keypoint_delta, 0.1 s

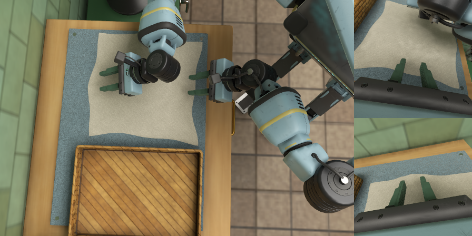R -213 939 264, -85 53 -4, -6 -1 100, 35. L 46 935 251, -75 65 6, 6 -1 100, 35. Camera 985, 0 99 16, 100 0 0

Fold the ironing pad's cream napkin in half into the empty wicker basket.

R496521501500501499500501499 L492522499501500502500500502
